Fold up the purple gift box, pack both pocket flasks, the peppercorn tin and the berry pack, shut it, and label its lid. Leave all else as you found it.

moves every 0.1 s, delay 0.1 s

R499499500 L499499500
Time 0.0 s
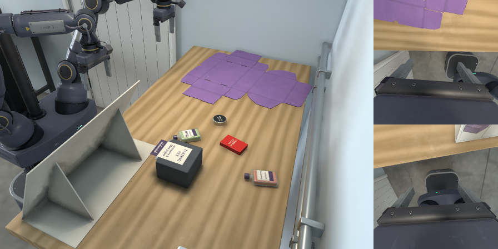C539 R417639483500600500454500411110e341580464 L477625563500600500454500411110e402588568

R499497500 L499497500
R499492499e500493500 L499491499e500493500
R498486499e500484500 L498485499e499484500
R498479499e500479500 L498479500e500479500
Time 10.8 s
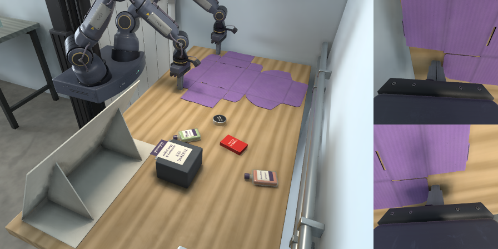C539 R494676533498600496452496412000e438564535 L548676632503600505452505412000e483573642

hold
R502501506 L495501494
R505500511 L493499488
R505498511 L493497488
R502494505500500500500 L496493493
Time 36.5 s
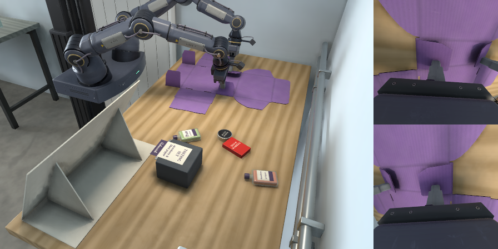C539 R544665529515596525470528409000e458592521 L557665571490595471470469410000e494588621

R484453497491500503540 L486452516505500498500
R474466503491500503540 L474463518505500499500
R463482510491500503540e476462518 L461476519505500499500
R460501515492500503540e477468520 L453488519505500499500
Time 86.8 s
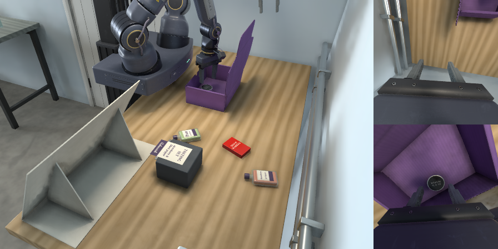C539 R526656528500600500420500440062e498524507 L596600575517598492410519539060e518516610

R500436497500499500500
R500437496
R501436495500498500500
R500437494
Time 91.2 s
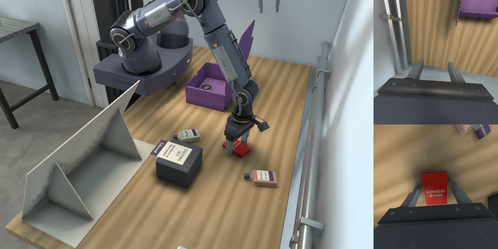C539 R547676430500600500430500428069e509552450 L596600575517598492410519539060e518516610

hold
hold
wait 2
R499500500500500500494
R499492500
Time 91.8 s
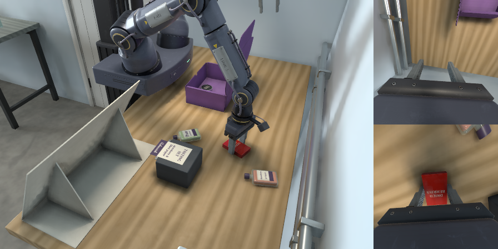C539 R547676430500600500431500428053e509552450 L596600575517598492410519539060e518516610

R499479500
R499462500
R497446501
R489441506500499500500
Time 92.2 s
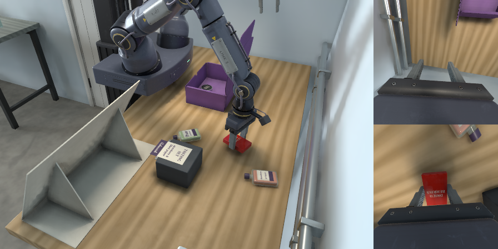C539 R547664430500600500431500428053e502541453 L596600575517598492410519539060e518516610

R475447515500497500500
R462458524500495500500
R453469530500495501500
R448476533501495501500
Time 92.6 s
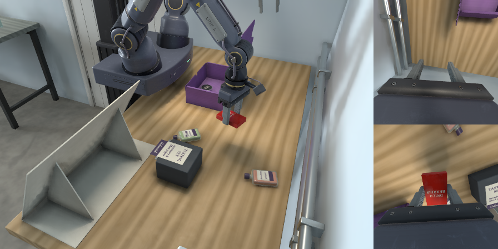C539 R535643437501600500434500425053e484524461 L596600575517598492410519539060e518516610

R446479533501495501500
R447479534500495501500
R451478537500495500500
R466479545500495500500
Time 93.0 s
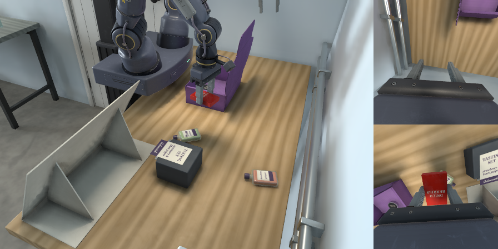C539 R512633453500600500440500420053e459514467 L596600575517598492410519539060e518516610

R492482551500495501500
R515484555501495501500
R530486555501495501500
R535488554501495500500
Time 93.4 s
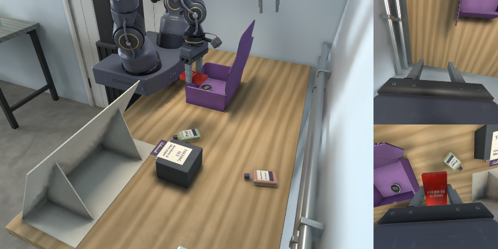C539 R514624477500600500447500415053e457512471 L596600575517598492410519539060e519516610

R537489555501495500500
R536489553501495500500
R537488554500494500500
R536494554500494499500
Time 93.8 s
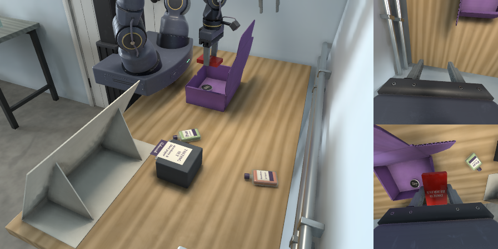C539 R529620498499600500453500412053e473513481 L596600575517598492410519539060e518516610

R534504552501495499500
R526522541501496500500
R514545526501497500500
R504560513501498499500
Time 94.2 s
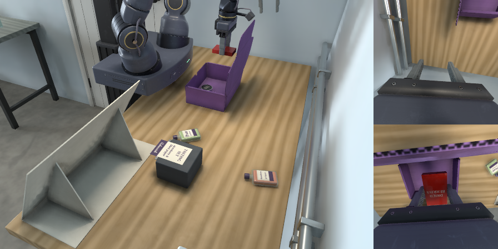C539 R542626518499600500460499408053e491519492 L596600575517598492410519539060e518516610

R499564505
R498560501
R498553499
R498547499
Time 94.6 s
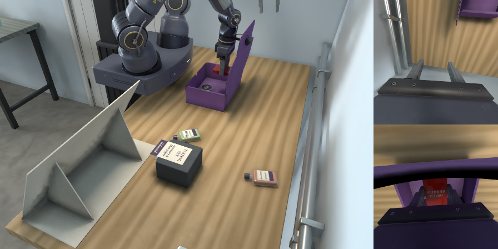C539 R543653521499600500461500408053e507530500 L596600575517598492410519539060e518516610

R498544499
R499537499
R499528499
R499517499500500499514
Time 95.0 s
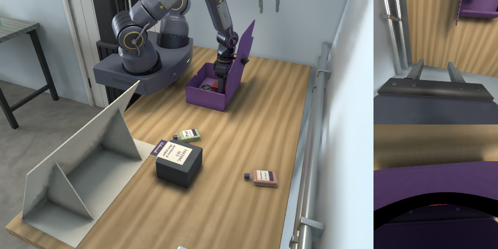C539 R542671521499600500461500408053e516541505 L596600575517598492410519539060e518516610

R499508499500500499509
R499503500500500500500
hold
hold
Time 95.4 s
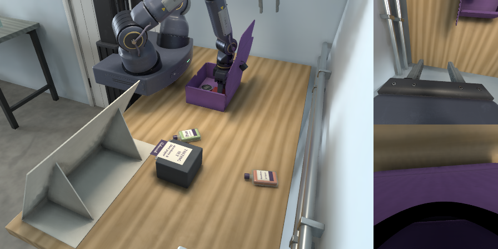C539 R542675521500600500461500408067e518543506 L596600575517598492410519539060e518516610

hold
hold
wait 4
R498500499
R497500499
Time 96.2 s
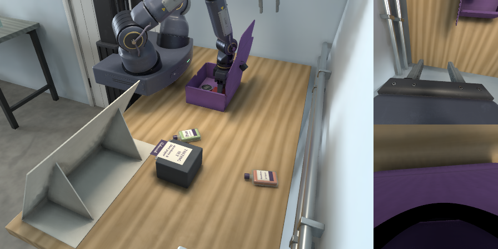C539 R542675521500600500461500408062e518543506 L596600575517598492410519539060e518516610

hold
hold
hold
R501485499
R503470499500501499500
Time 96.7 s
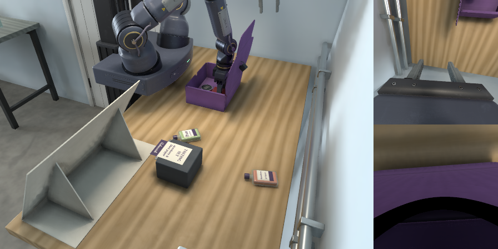C539 R542674520499600500461500408062e516541505 L596600575517598492410519539060e518516610

R501461500
R499455500
R499446499
R499439497
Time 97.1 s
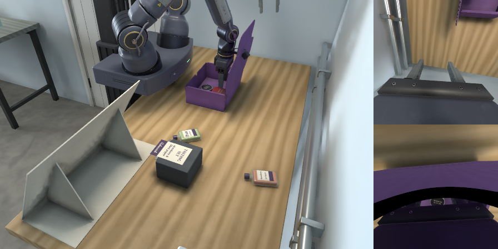C539 R543656520501600500460500408062e504528500 L596600575517598492410519539060e518516610

R499437495500499500500
R499437492499498500500
R492444482499497500500
R484452470500497500500
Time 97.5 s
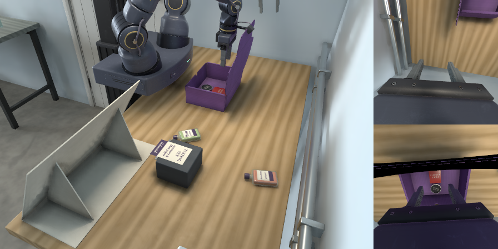C539 R542626516501600500463500407062e486517491 L596600575517598492410519539060e518516610

R473473458500497500500
R465495451499497499500
R461505447499497499500
R460508447500497500518
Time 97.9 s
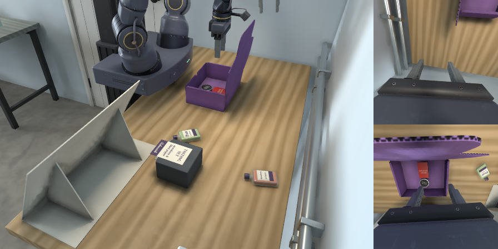C539 R528620496503600500467500406062e468512477 L596600575517598492410519539060e518516610

R461508449500497500500
R461509448499497500500
R460509448499497499500
R462508450499497499500
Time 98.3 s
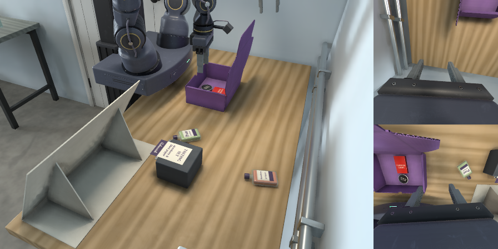C539 R513623476503600500471501404079e451512469 L596600575517598492410519539060e518516610

R462508449499497500500
R465509448499497500500
R478512446499497500500
R495514444499497500500
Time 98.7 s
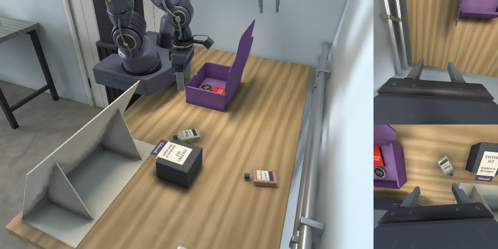C539 R497627454505600500476501403080e443513468 L596600575517598492410519539060e518516610

R519516448499497499500
R539516457499497499500
R549516462499497500500
R553516463499497499500
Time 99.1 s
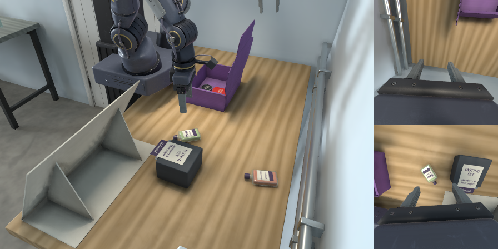C539 R507634433505600500480501402080e465518460 L596600575517598492410519539060e518516610

R553516464499497498500
R554516465499497498500
R554517465499497499500
R555517465499497499500
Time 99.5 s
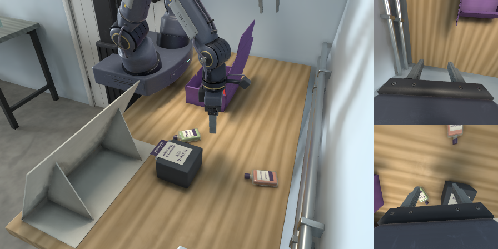C539 R530642417506600500485501401080e484530450 L596600575517598492410519539060e518516610

R555516465
R554516466
R550516468
R546514470
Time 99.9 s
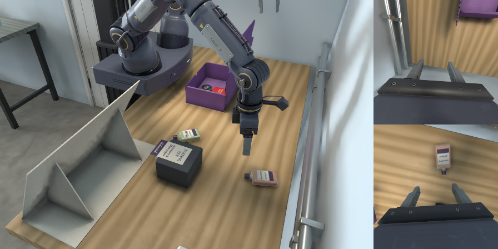C539 R555650399506600499487500401080e500550442 L596600575517598492410519539060e518516610

R533510480
R513504493
hold
hold
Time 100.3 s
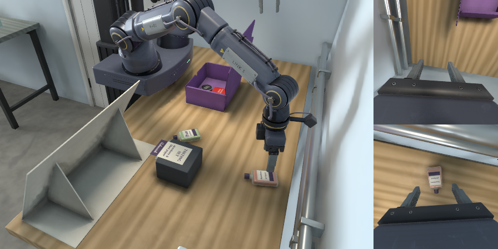C539 R563652393506600499487500401080e505560440 L596600575517598492410519539060e518516610

hold
hold
R500500501
R500500502
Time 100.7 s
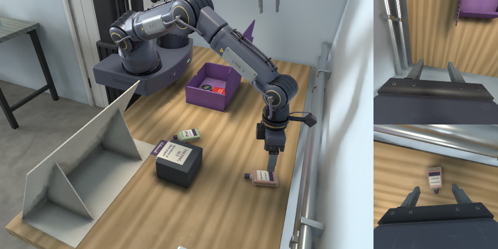C539 R564652394507600499487500401080e505560440 L596600575517598492410519539060e518516610

R500499502
hold
hold
R501520500500499500500
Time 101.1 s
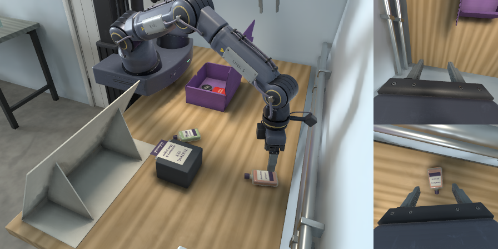C539 R564652394507600499487500401080e505560440 L596600575517598492410519539060e518516610

R502540500500498500500
R501545500
R500537500
R499527501
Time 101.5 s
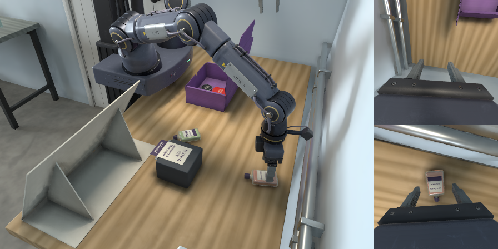C539 R565668394507600499489500401080e509572438 L596600575517598492410519539060e518516610

R499517501500500499467
R500509500
R499505500
hold
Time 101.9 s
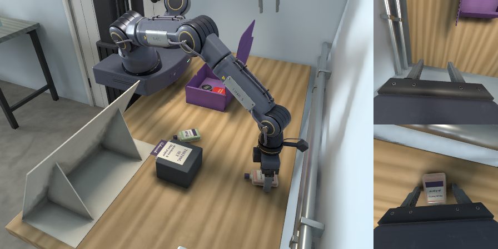C539 R565676394507600499489500401080e509576437 L596600575517598492410519539060e518516610

hold
hold
hold
hold
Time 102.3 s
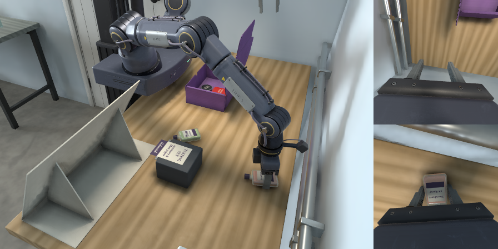C539 R565676394507600500489500401053e509576437 L596600575517598492410519539060e518516610

R499499501500500500492
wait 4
R499498500
hold
hold
hold
R499485501
R499469501
R499451501
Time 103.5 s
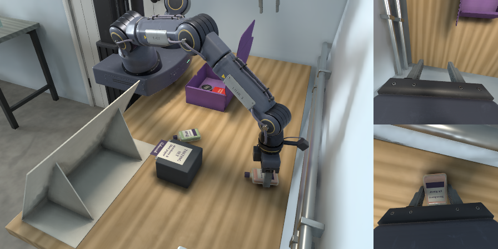C539 R565669394508600499489500401053e508571438 L596600575517598492410519539060e518516610

R498441503
R496436510500501500500
R494436519500502500500
R492443528500502501500
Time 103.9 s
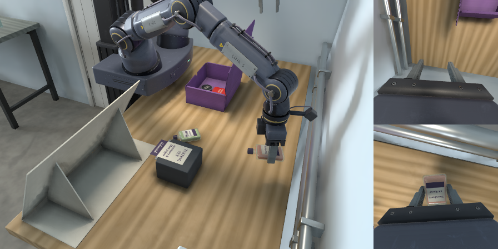C539 R563643398508600499487500401053e503552443 L596600575517598492410519539060e518516610

R491445535500503501500
R489446538500503500500
R488446538501503500500
R489448537501503501500
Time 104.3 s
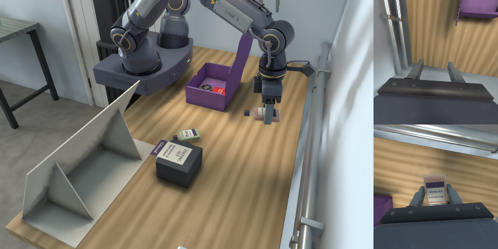C539 R559619414508600498483500401053e493533454 L596600575517598492410519539060e518516610

R489448537500503501500e479471526
R489446539500503500500
R489446540501503500500
R488452542501503501500
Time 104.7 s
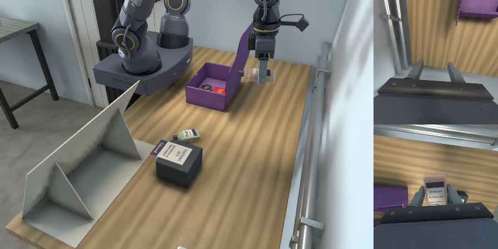C539 R554594432508600498478500402053e481520465 L596600575517598492410519539060e518516610

R487458547500503501500
R485472555500503500500
R483486559501503500500
R482494563501503500500
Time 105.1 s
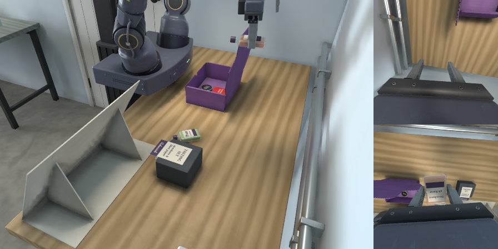C539 R549584453507600498474500403053e469514472 L596600575517598492410519539060e518516610

R482498563500503500500
R483499562500503501500
R482499564501503501500
R482500562501503500500
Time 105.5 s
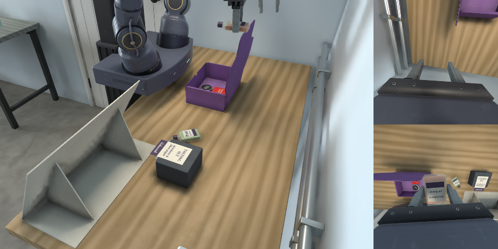C539 R542584481507600498469500405053e461511476 L596600575517598492410519539060e518516610

R483502561500503500500
R484516555500503500500
R487533544501503500500
R493549525501503500500
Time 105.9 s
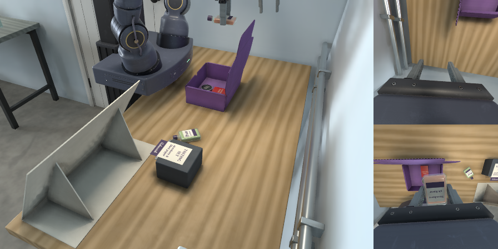C539 R535591505507600497465500406053e461510480 L596600575517598492410519539060e518516610

R497559508500503500500
R499565501500503500500
R499565499501503499500
R499565499
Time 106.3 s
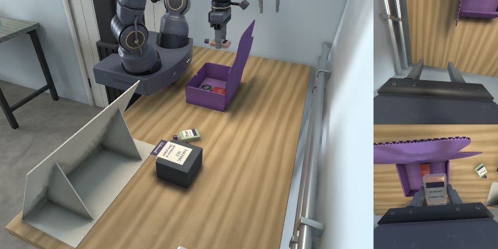C539 R535619508506600497460500408053e474512486 L596600575517598492410519539060e518516610

R499564498e544515522
R499563496500500500500
R498563495
R498555496
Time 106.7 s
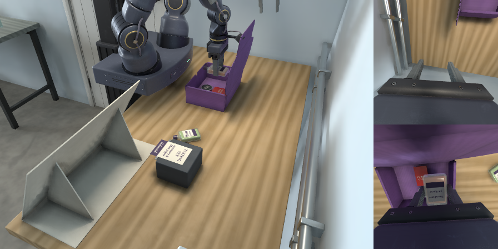C539 R535647507506600497460500408053e494521495 L596600575517598492410519539060e518516610

R499548498
R499544498
R499541497
R498532497
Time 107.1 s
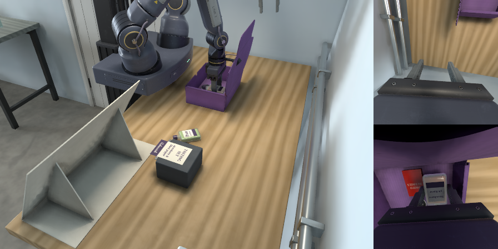C539 R535667506506600497460500408053e510534502 L596600575517598492410519539060e518516610

R498523497500500500514
R499512498500500499508
R499506499
R498502500500500500500
